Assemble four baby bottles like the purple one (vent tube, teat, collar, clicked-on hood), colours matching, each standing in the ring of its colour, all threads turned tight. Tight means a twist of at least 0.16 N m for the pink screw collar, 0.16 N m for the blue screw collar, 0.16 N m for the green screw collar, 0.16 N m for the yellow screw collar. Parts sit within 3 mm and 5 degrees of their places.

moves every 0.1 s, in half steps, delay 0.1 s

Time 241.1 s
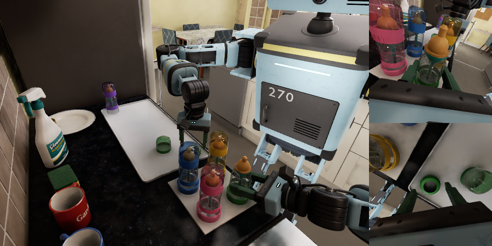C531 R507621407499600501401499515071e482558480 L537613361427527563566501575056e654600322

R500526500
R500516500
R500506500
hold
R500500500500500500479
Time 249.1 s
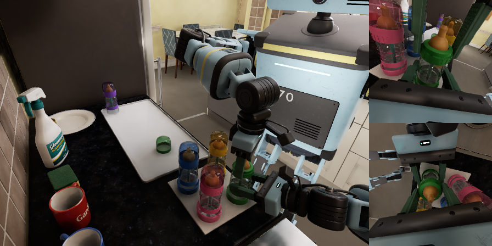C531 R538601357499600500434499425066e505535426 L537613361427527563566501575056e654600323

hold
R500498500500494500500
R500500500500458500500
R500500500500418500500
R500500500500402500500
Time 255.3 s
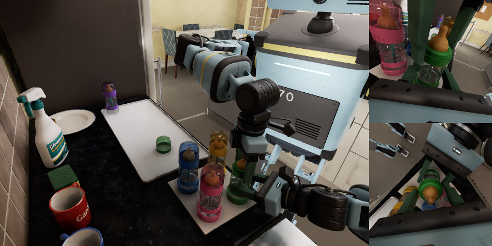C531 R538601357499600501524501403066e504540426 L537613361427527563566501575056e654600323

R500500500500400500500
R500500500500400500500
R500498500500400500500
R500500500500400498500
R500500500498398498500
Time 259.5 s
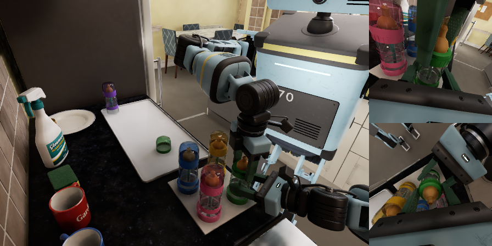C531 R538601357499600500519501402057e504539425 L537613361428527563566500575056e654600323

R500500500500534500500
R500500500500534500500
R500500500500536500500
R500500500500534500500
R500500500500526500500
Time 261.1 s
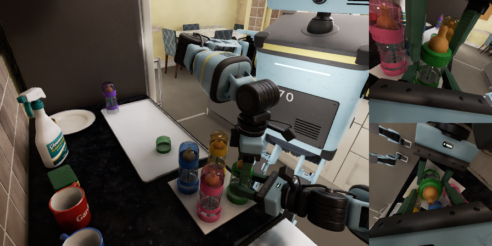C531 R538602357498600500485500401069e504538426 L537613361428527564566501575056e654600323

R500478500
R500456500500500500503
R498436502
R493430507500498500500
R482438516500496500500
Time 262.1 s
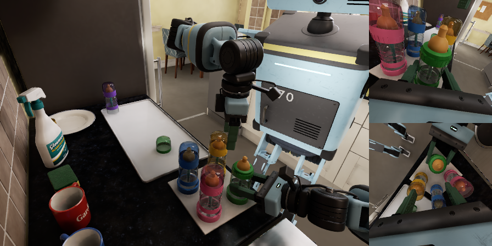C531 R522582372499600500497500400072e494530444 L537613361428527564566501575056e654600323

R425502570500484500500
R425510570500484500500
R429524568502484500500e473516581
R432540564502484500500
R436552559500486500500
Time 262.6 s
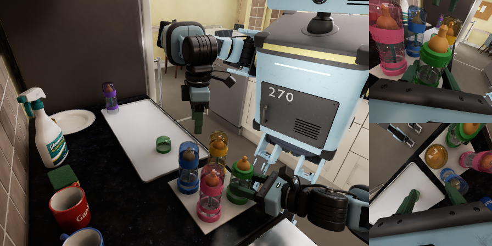C531 R502587391499600500512501401072e485535466 L537613361428527564566501575056e654600323

R438560559500488500500
R438560559500488500500
R440560557500486500500
R441558555500486502500
R451550546500490502500e501516544
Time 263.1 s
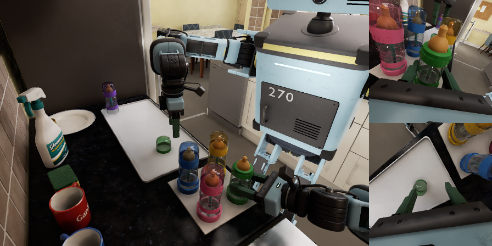C531 R487602405500600500523500403072e482545484 L537613361428527564566501575056e654600323

R462544536500492500500e502512534
R474530523500494500500
R485522514
R492508505
R498504502
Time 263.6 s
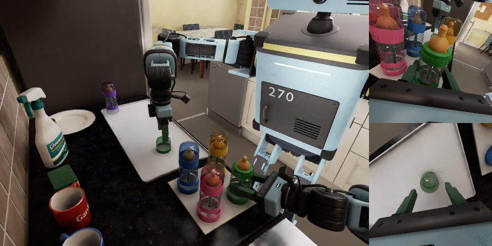C531 R479611413500600501529501404072e483547489 L537613361428527564566501575056e654600323

hold
hold
R500510500
R502520502
R502534502
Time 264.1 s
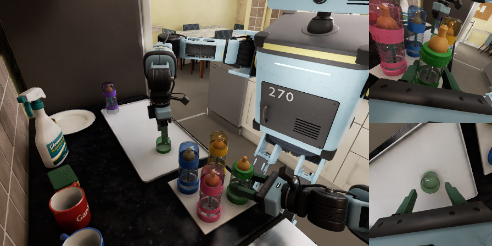C531 R479614413499600501529501404072e483548490 L537613361428527564566501575056e654600323

R502544502
R502544502
R502534500
R500522500
R500514500
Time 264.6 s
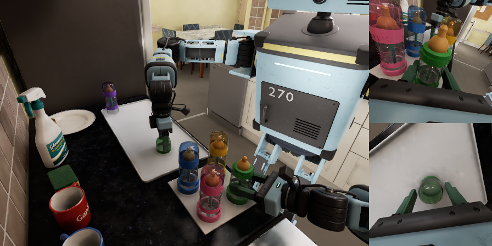C531 R479623414499600501529501404072e482552489 L537613361428527564566501575056e654600323

hold
hold
R500500500500500500476
hold
hold
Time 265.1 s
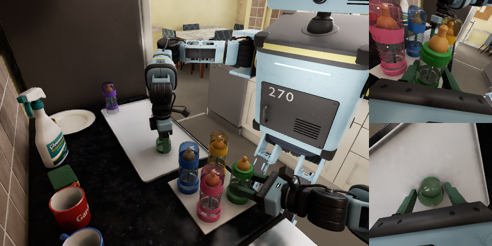C531 R479624414499600501529501404056e482552489 L537613361428527564566501575056e654600323

hold
hold
hold
R500488498
R502472496
R513452487500496500500
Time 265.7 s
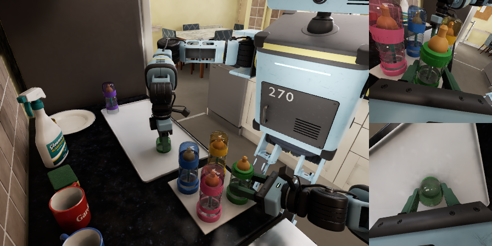C531 R479622413499600501529501404054e482551489 L537613361428527564566501575056e654600323

R528438477500494500500
R542428461500494500500e499466468
R551426450500492500500e501460452
R555426448502490500500
R555424446500490500500
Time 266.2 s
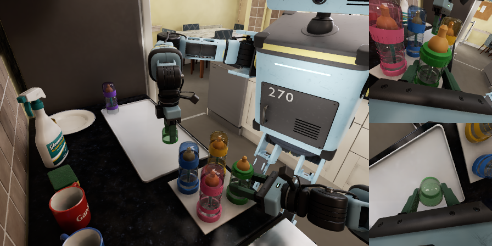C531 R491601402499600501536501407054e483542479 L537613361428527564566501575056e654600323

R557426448500490498500
R557424446500490498500
R557428446500490500500
R559434445500490500500
R562454441500490500500
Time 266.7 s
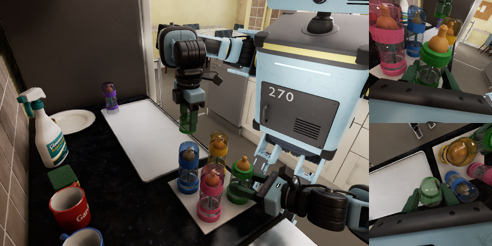C531 R505583389499600501544501410054e487533462 L537613361428527564566501575056e654600323

R567478434500490500500e530476422
R573492430500488500500
R577498427500486500500
R578502425500486500500
R575510428498488500500
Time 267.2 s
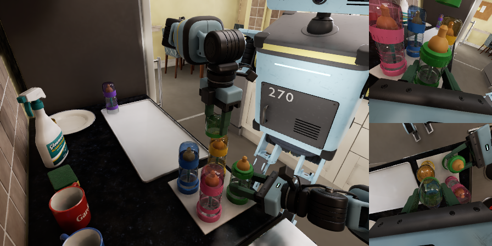C531 R527579368499600501555502416054e497529438 L537613361428527564566501575056e654600323

R564522439498490498500
R549534454500492498500
R529546473500494500500
R513554487
R504542496
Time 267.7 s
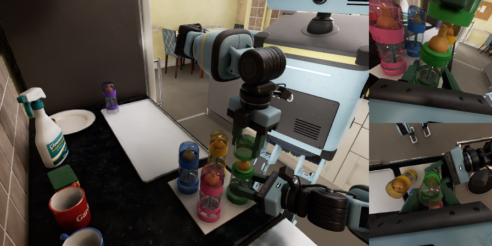C531 R538589357499600501560501420054e505535426 L537613361428527564566501575056e654600323

R500526500
R500512502498500500504
hold
R498502500
hold
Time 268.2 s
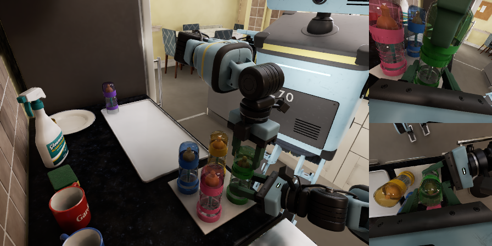C531 R538593357499600500560501420056e504536426 L537613361428527564566501575056e654600323

R500500500
hold
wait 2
R500504500
R500508498
R500510498
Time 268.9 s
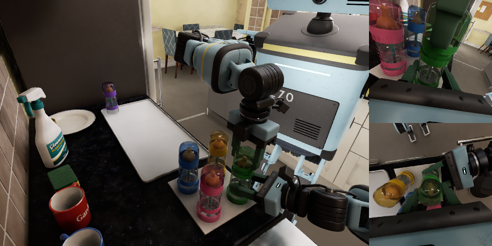C531 R538593357499600500560501420056e504537426 L537613361428527564566501575056e654600323

R500508500
R500506500
R500504500
R500504500
hold
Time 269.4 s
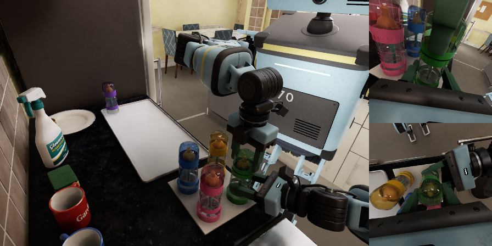C531 R538595357499600500560501420056e504538426 L537613361428527564566501575056e654600323

hold
hold
R500510500500500500490
R500520500
R500526500
R500532500
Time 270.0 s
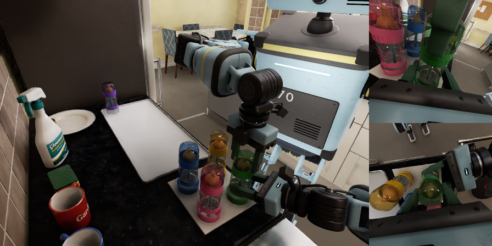C531 R538596357499600500560501420056e504538426 L537613361428527564566501575056e654600323

R500534500
R500530500
R500516500
R500500500
R500496500
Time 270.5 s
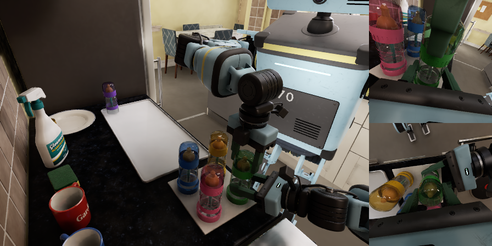C531 R538596357499600500560501420056e504538426 L537613361428527564566501575056e654600323

hold
hold
R500496500500500500516
R500498500
hold
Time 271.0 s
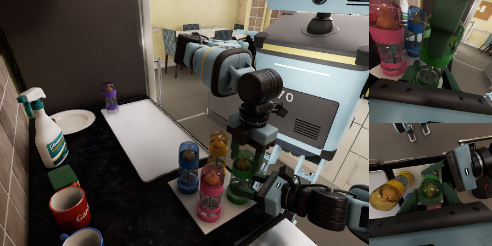C531 R538595357499600500560501420072e504538426 L537613361428527564566501575056e654600323

hold
R500496500500500500508 L500500500500500500518
R500486500
R500470500
R500450500
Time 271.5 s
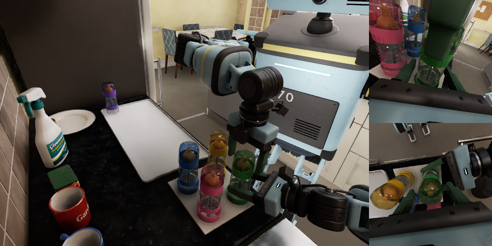C531 R538592357499600500560501420080e504536426 L537613361428527564566501575074e654600323

R499438508 L504500498
R496436521e496460521 L511496491
R494442539 L522492482
R492452557 L537484470
R491464561 L550478458
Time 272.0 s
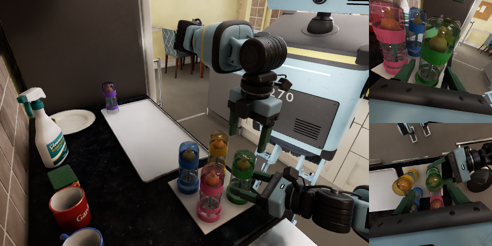C531 R537576365499600500560501420080e502527433 L542611357428527564566501575074e659598322

R492468553 L559468449
R494478539 L561460447
R497486525 L557454452
R497492512 L550454458
L539462468
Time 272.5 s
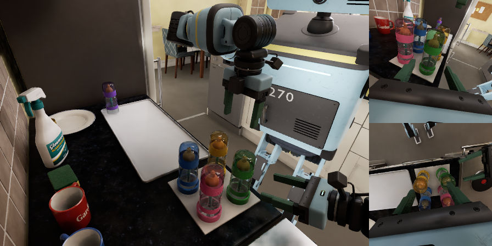C531 R536570375499600500560501420080e498524441 L557600343428527564566500575074e673590319

L526472477
L516482484
L509490493
hold
L500500500
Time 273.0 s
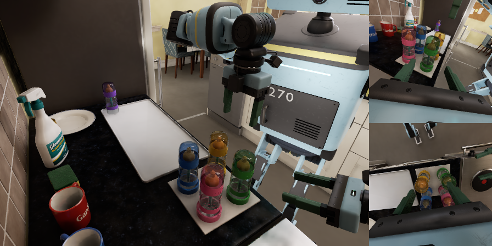C531 R536570375499600500560501420080e498524441 L562596340428527564566500575074e677587319

hold
hold
hold
hold
hold
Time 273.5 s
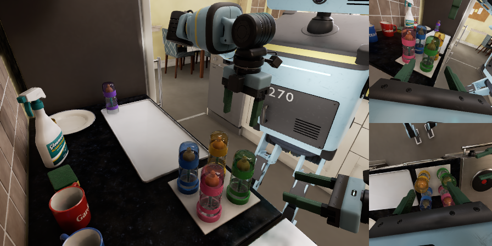C531 R536570375499600500560501420080e498524441 L562596340428527564566500575074e677587319

hold
hold
hold
hold
hold
